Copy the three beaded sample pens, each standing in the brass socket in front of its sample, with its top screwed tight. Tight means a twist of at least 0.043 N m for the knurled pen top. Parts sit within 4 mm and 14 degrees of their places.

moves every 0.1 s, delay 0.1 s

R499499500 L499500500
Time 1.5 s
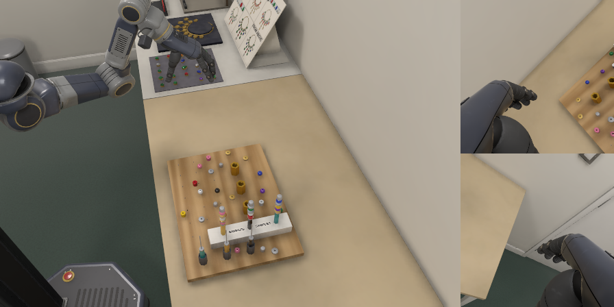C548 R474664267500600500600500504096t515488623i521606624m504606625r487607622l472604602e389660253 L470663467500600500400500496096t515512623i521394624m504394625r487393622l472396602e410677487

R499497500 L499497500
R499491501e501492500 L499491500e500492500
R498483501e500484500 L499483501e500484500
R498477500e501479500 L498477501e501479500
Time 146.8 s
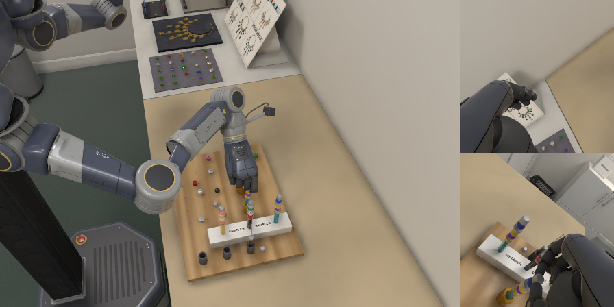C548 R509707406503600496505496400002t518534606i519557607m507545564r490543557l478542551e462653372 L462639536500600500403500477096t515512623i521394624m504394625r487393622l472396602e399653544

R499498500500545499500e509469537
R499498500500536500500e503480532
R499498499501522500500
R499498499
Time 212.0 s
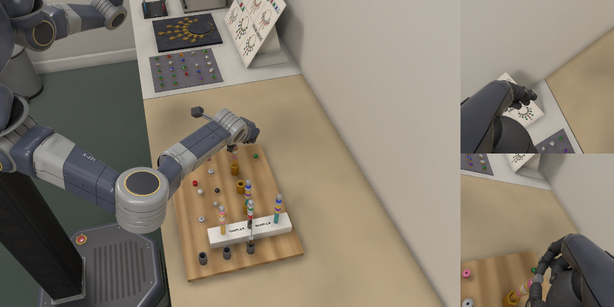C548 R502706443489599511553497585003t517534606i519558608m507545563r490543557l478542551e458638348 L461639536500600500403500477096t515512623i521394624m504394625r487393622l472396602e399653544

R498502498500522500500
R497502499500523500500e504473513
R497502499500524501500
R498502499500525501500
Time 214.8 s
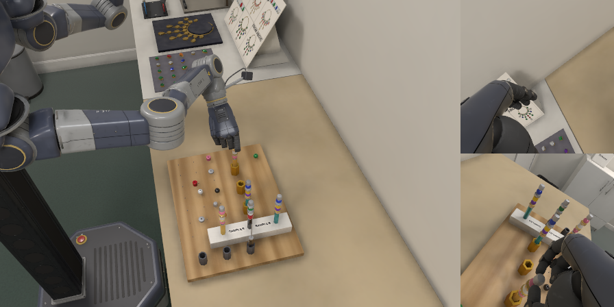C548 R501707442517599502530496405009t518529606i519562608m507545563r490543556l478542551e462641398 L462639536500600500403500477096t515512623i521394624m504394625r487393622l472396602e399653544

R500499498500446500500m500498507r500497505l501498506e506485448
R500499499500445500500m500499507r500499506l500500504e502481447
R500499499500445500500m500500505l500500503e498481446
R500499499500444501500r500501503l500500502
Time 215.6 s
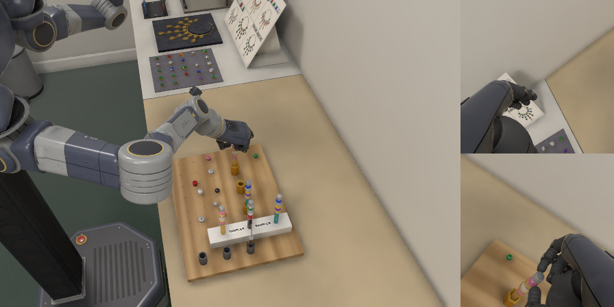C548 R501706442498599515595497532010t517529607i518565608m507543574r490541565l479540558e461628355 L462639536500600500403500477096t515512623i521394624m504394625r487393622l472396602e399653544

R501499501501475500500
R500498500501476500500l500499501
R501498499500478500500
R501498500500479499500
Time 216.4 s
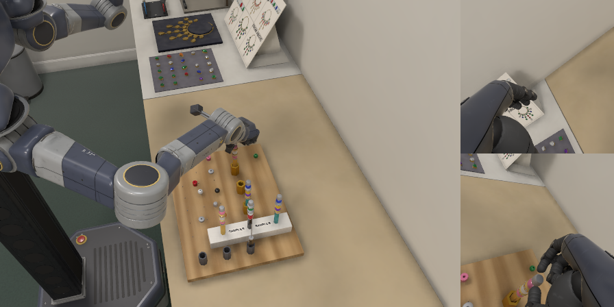C548 R502706443488599511552497586010t517529607i518565608m507543574r490540566l479539560e459636348 L462639536500600500403500477096t515512623i521394624m504394625r487393622l472396602e399653544

R499499501500463499500e500548527
R498500500499459500500
R497501500499458500500
R498500501500457500500
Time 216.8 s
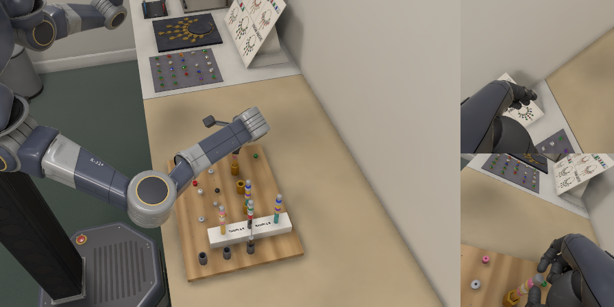C548 R501706443484599503498497600010t517529607i518565608m507543574r490540566l479539560e459653357 L462639536500600500403500477096t515512623i521394624m504394625r487393622l472396602e399653544

R498499501500461500500
R498498500499467499500
R498498499499474499500
R498498499500486500500
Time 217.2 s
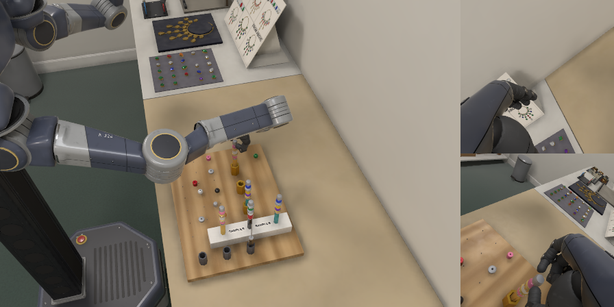C548 R501706443485599494446497584010t517529607i518565608m507543574r490540566l479539560e463649381 L462639536500600500403500477096t515512623i521394624m504394625r487393622l472396602e399653544

hold
hold
hold
hold
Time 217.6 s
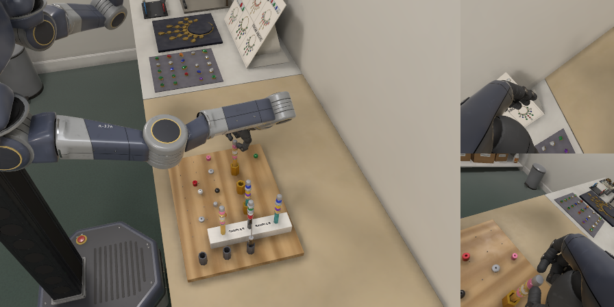C548 R501706443485599493440496580010t517529607i518565608m507543574r490540566l479539560e463647390 L462639536500600500403500477096t515512623i521394624m504394625r487393622l472396602e399653544

R498499499
R497499499
R497499498
hold
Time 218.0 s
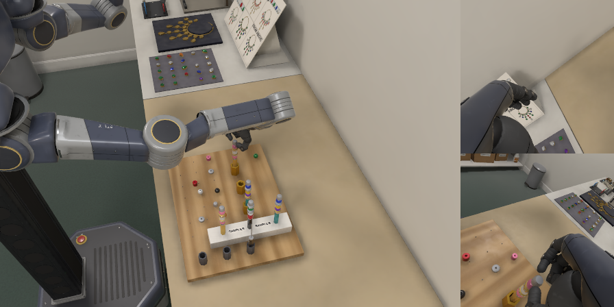C548 R501706443486599493440497580010t517529607i518565608m507543574r490540566l479539560e463647389 L462639536500600500403500477096t515512623i521394624m504394625r487393622l472396602e399653544

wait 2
Rt501502500i500498500
Rt500505500i500495500
hold
Rt500503500i500495500
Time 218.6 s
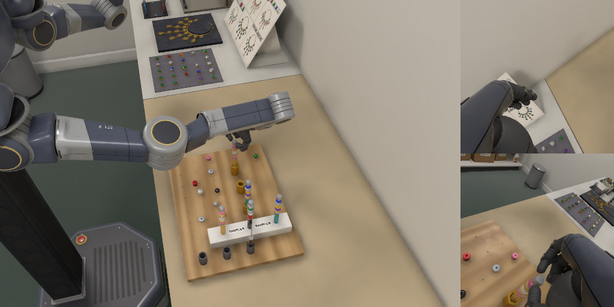C548 R501706443486599493440497580006t517532607i518563608m507543574r490540566l479539560e463647389 L462639536500600500403500477096t515512623i521394624m504394625r487393622l472396602e399653544

Ri501495500
Rt501501500i501495500
Rt500499499i500499499
Rt500502497i500498497m500500498r500501498l500500498
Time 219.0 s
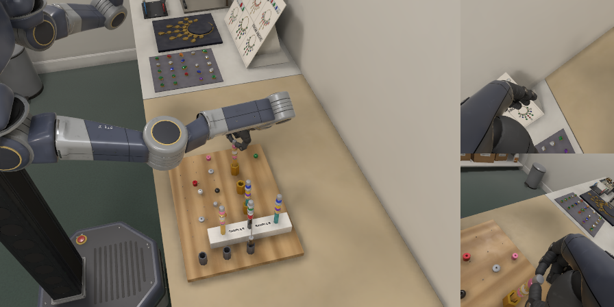C548 R501706443486599493440497580003t517533607i518559609m507543574r490540566l479539560e463647389 L462639536500600500403500477096t515512623i521394624m504394625r487393622l472396602e399653544

Rt501505496i501496496m500500497r500500497l500500497
R498500498500509499500t501505497m500500497l501500497
R498500498500521499500t501505498i501494498m500500497r500500497l501501497
R499499497500531500500m500500497r500500497e496513448
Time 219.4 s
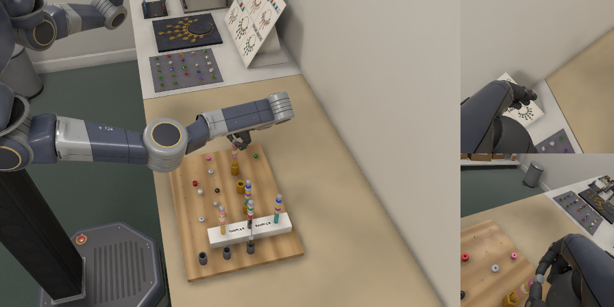C548 R501706443486599493444497583002t518534605i519558607m507543571r490540563l479539557e463648385 L462639536500600500403500477096t515512623i521394624m504394625r487393622l472396602e399653544

R499499497501539500500m500500497l500500498
R498499498501543500500t500505498m500500497r500500497l500500498e486512446
R499499498501542500500
R499499499501540500500m500500497r500501497l500501498
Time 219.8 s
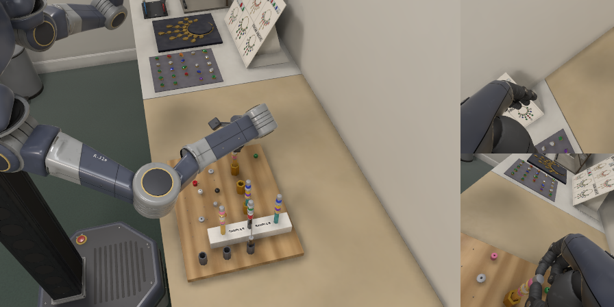C548 R501706443485599503505498600002t518534606i518558608m507543567r491540560l479540554e458654356 L462639536500600500403500477096t515512623i521394624m504394625r487393622l472396602e399653544

R498499499501539500500e491493471
R498499499501537500500e493495480
R498500499501535500500m500501498r499501499l500501499e493506490
R498500499500534500500
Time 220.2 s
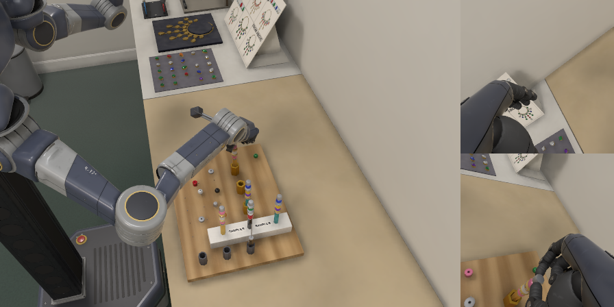C548 R501706443489599511553497585002t517534606i518558608m507543565r491541558l479540552e455653347 L462639536500600500403500477096t515512623i521394624m504394625r487393622l472396602e399653544

R499500498500535500500
R499500499500537500500m500501499r500501499l500501499
R499499500500538500500
R500499499500544500500
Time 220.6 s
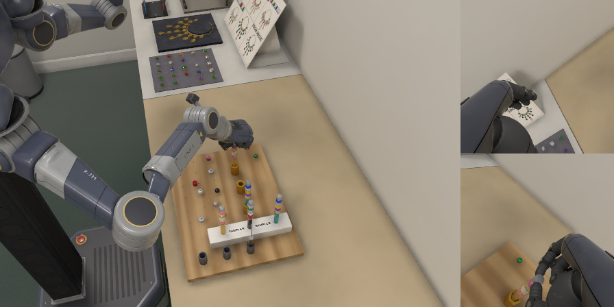C548 R501706443496599516589496545002t517534606i518558608m507545563r490542557l478542552e454656347 L462639536500600500403500477096t515512623i521394624m504394625r487393622l472396602e399653544

R500500499500551500500e511512544
R499500499500556500500
R499500499499557500500e510505562
R498500499499557501500
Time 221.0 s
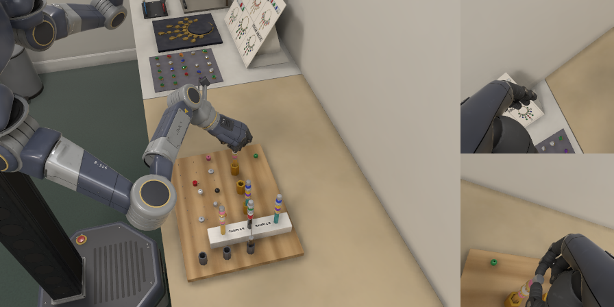C548 R502706443508598516596496473002t517534606i518558608m507545562r490542556l478542551e457662364 L462639536500600500403500477096t515512623i521394624m504394625r487393622l472396602e399653544

R498499499499557501500e501498566
R497500498499555501500
R496501498499553501500e500476554
R496500499500548501500e503461546
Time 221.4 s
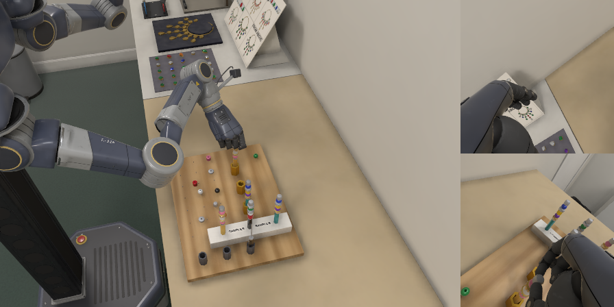C548 R502706442517598505542497410002t517534606i518558608m507545562r490542556l478542551e457662391 L462639536500600500403500477096t515512623i521394624m504394625r487393622l472396602e399653544

R498498499500541500500e497466541
R498498499500528501500
R498498498501512501500
R498498498501502500500
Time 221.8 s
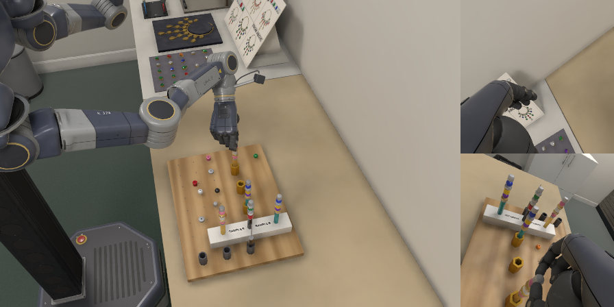C548 R501706442516599494483497402002t517534606i518558608m507545562r490542556l478542551e456649408 L462639536500600500403500477096t515512623i521394624m504394625r487393622l472396602e399653544

hold
hold
hold
R499500499
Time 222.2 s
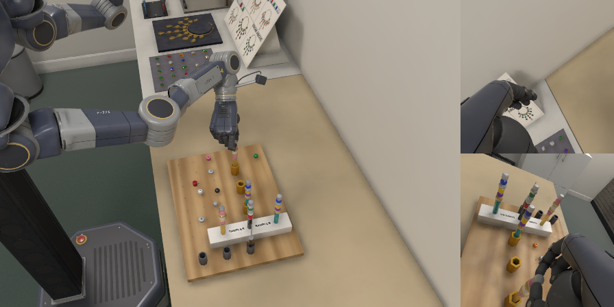C548 R501706442516599494481497402002t517534606i518558608m507545562r490542556l478542551e456649408 L462639536500600500403500477096t515512623i521394624m504394625r487393622l472396602e399653544

R500500498
hold
hold
hold
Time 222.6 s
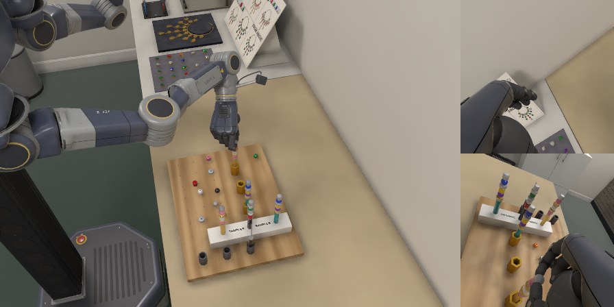C548 R501706442516599494481497402002t517534606i518558608m507545562r490542556l478542551e456649408 L462639536500600500403500477096t515512623i521394624m504394625r487393622l472396602e399653544

Rt501502499i501497498
R499500499500497500500t500500501i500499500
R499500498500485500500t500498500i500501500
R499499497500472500500t500497500i500503500e510503471
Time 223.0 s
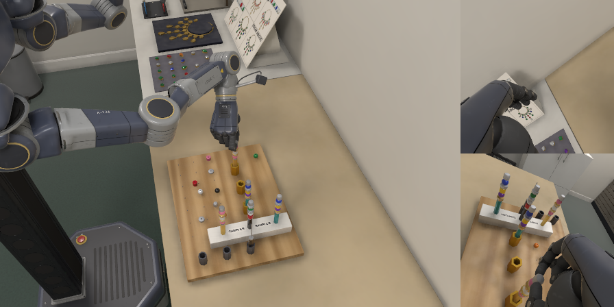C548 R501706442516599495483497401003t518534606i519558608m507545562r490542556l478542551e457649408 L462639536500600500403500477096t515512623i521394624m504394625r487393622l472396602e399653544

R499499497500462500500t500496499i500504499
R499500497500455500500t500495501i499506500m500499503r500499502l500499501e511497457
R499500498500450500500t500498500m500499506r500497503l501498505
R499499498500446500500r500499506l500499503e506492445
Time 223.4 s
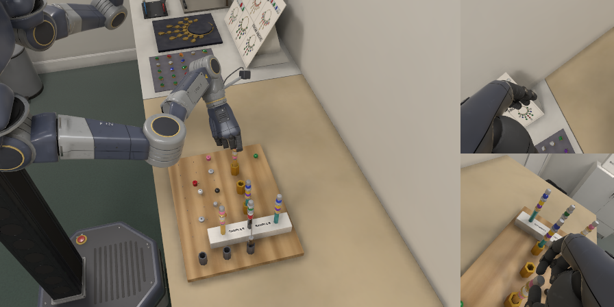C548 R502706442516599503538497407009t517529606i518563607m507545563r490542557l478542551e462650391 L462639536500600500403500477096t515512623i521394624m504394625r487393622l472396602e399653544

R499499499500445500500m500500506r500499504l501498505
R500499499500445500500m499500506r500500503l500499504e497487442
R500499499500444500500r500500502
R500499500500444500500m500500503r500500502e488486447
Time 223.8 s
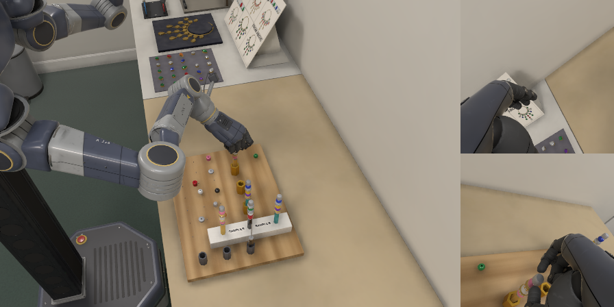C548 R502706442508599514594497467011t518529606i517565608m507544571r490540562l479539557e463645366 L462639536500600500403500477096t515512623i521394624m504394625r487393622l472396602e399653544

R500498500501452500500r500500502l500500502
R501498500501462500500r500500502e493480476
R501499501501467500500r500500502l501500501
R502498501501470500500
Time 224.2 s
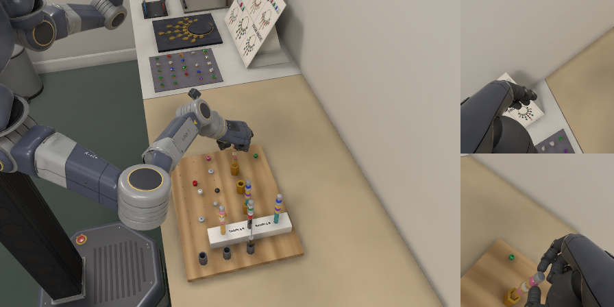C548 R501706442497599515592497539011t518529606i517566608m507544574r490540565l478539559e459638349 L462639536500600500403500477096t515512623i521394624m504394625r487393622l472396602e399653544

R502498500501472500500
R502498500500473500500
R501498501500474500500
R500498501501473500500
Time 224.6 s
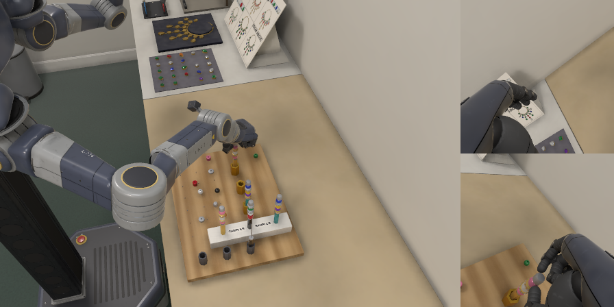C548 R502706442491599512566497575011t518529606i517566608m507544574r490540566l479539560e458636347 L462639536500600500403500477096t515512623i521394624m504394625r487393622l472396602e399653544

R499499501501468500500e498543514
R499499501500462499500e501544527
R498500500499459499500e506529539
R498500501499458500500
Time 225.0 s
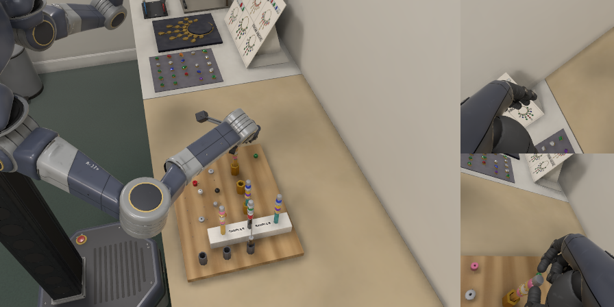C548 R502706443486599507523497597011t518529606i517566608m507544574r490540566l479539560e457652352 L462639536500600500403500477096t515512623i521394624m504394625r487393622l472396602e399653544

R498501501499457500500
R498499500500460500500
R498498500500467500500
R498498499500474499500
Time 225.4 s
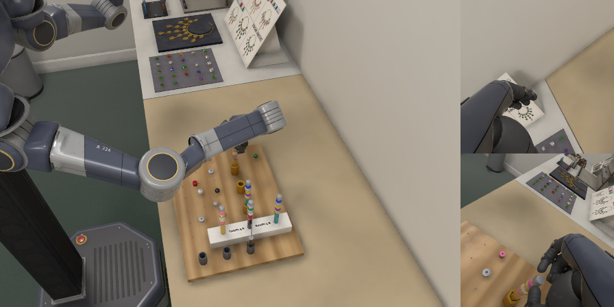C548 R501706443484599497461497592011t518529606i517566608m507544574r490540566l479539560e462652375 L462639536500600500403500477096t515512623i521394624m504394625r487393622l472396602e399653544

R498499498499485499500
R498499498499495500500
hold
hold
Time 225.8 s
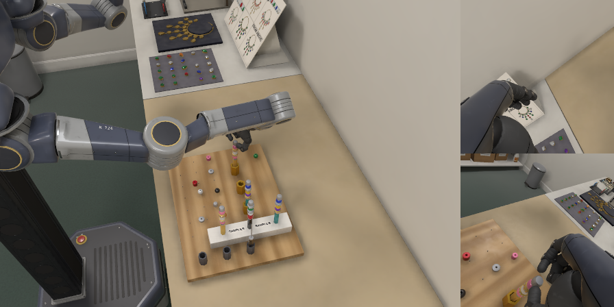C548 R501706443486599493439497580011t518529606i517566608m507544574r490540566l479539560e462647389 L462639536500600500403500477096t515512623i521394624m504394625r487393622l472396602e399653544

hold
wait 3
Ri500499500
Rt500505501i501495500
hold
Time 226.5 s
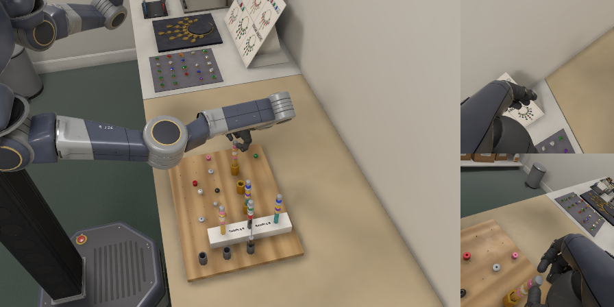C548 R501706443486599493440497580011t518529606i517566608m507544574r490540566l479539560e462647390 L462639536500600500403500477096t515512623i521394624m504394625r487393622l472396602e399653544

Rt500504500i501495499
Ri500495500
Ri500495500
Rt500498499i500499499
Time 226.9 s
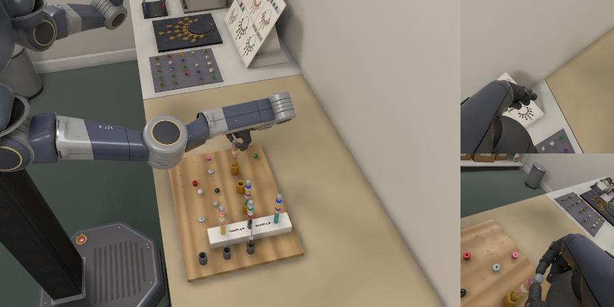C548 R501706443486599493440497580004t518533607i518560608m507544574r490540566l479539560e462647390 L462639536500600500403500477096t515512623i521394624m504394625r487393622l472396602e399653544

Rt501501498i501498498m500500498r500501498l500500498
Rt501505497i501496497m500500497r500500497
R498500498500507499500i501496498l501500497
R498500498500519499500t500506498i501495498m500500497r500500497
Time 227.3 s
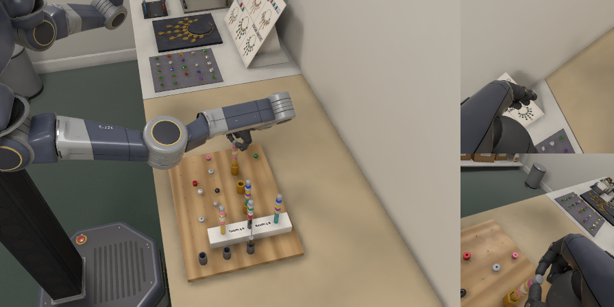C548 R501706443486599493440497580003t518533605i519558607m507544572r490540564l479540558e462647390 L462639536500600500403500477096t515512623i521394624m504394625r487393622l472396602e399653544

R498499497501529500500i501494498m500500497r500500497l501500498e498513449
R498499497501536500500m500500497r500500497l500500498
R498499498501541500500m500500497r500500497l500500498
R499499498501542500500m500500497l500500498e485512454
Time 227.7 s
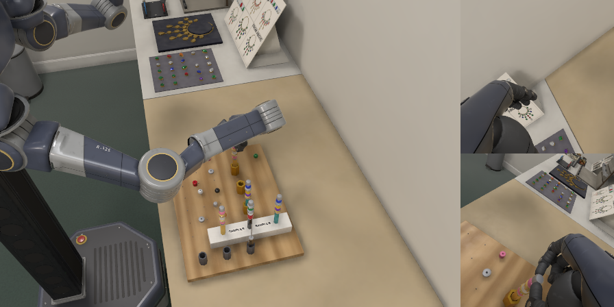C548 R501706443485599498476498597002t517534606i519558608m507544568r491540561l479540556e461653368 L462639536500600500403500477096t515512623i521394624m504394625r487393622l472396602e399653544

R499499498501542500500m500500497r500501497l500500498
R499499499501541500500
R498499499501537500500m500500497l500501498e493492478
R498499499501534500500e496493486
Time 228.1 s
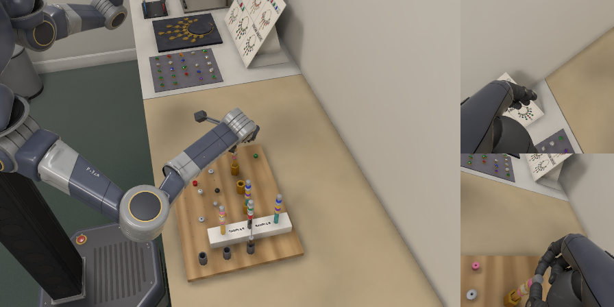C548 R501706443488599510545497589002t517534606i519558608m507544565r491541558l479540553e455655347 L462639536500600500403500477096t515512623i521394624m504394625r487393622l472396602e399653544

R498500499500534500500m500501498r499501499
R498500499500534500500
R499500499500536500500t501505498r499501499l500501499
R499500499500538500500
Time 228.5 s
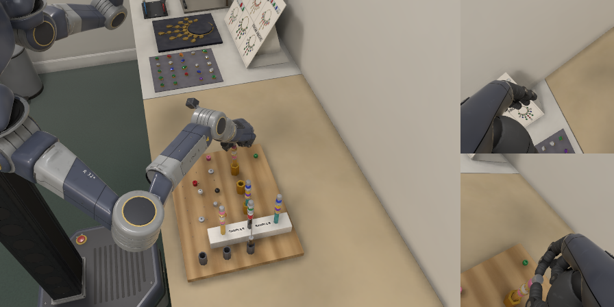C548 R501706443494599515583496555003t517534606i519558608m507545562r490541557l479541552e454655347 L462639536500600500403500477096t515512623i521394624m504394625r487393622l472396602e399653544

R499500499500542500500
R499500499500549500500r500502499e510512539
R499500499500554500500
R499499499500557500500e511506560
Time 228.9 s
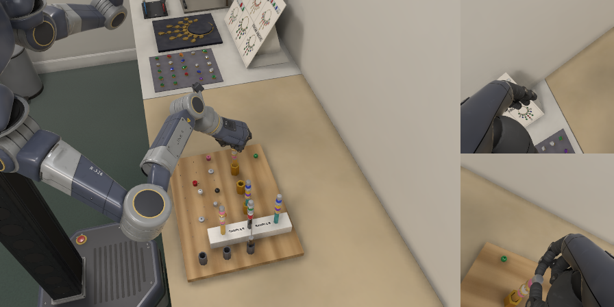C548 R501706443505598516599496490003t517534606i519558608m507545562r490543556l478542551e457661362 L462639536500600500403500477096t515512623i521394624m504394625r487393622l472396602e399653544

R498499499499557501500
R498499499499557501500e502501565
R497500499499556501500
R496501499499554501500e499481557
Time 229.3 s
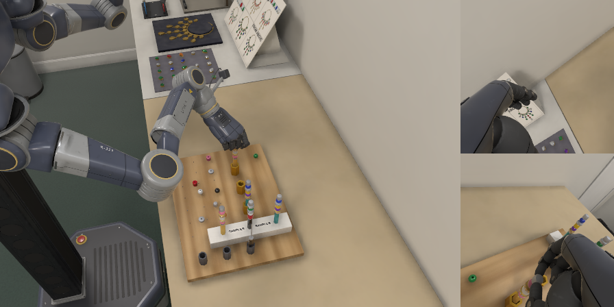C548 R502705442515598509565497424002t517534606i519558608m507545562r490543555l478542551e459662382 L462639536500600500403500477096t515512623i521394624m504394625r487393622l472396602e399653544

R496501499500550501500e502464549
R498499498500543500500e499465542
R498498499500532500500
R498498499501516501500
